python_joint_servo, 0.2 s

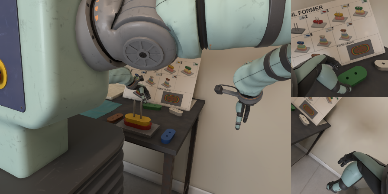R joints 47 100 -70 120 54 -46 87, 430 -419 122, 0 0 -100, 98 -17 0, 58, tips 13 4 104, 18 75 106, 3 75 105. L joints 51 14 -34 62 38 -55 76, 645 26 50, 10 -49 -86, -98 -19 0, 55, tips 13 -6 104, 18 -73 106, 4 -73 105. Torso joints 266. Base. Camera -226 -372 407, 85 40 -34, 44 -90 3
right.servo_j([0.826, 1.738, -1.220, 2.101, 0.936, -0.795, 1.519])
right.gripper.move(0.058)
right.move_thumb(0.013, 0.004, 0.104)
right.move_index(0.018, 0.075, 0.106)
right.move_middle(0.003, 0.075, 0.105)
left.servo_j([0.885, 0.246, -0.596, 1.081, 0.656, -0.955, 1.334])
left.gripper.move(0.055)
left.move_thumb(0.013, -0.006, 0.104)
left.move_index(0.018, -0.073, 0.106)
left.move_middle(0.004, -0.073, 0.105)
torso.move(0.266)
base.move(0.000, 0.000, 0.000)

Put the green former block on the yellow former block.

right.move_index(0.018, 0.074, 0.106)
left.servo_j([0.901, 0.204, -0.612, 0.984, 0.618, -0.877, 1.314])
left.move_index(0.018, -0.072, 0.106)
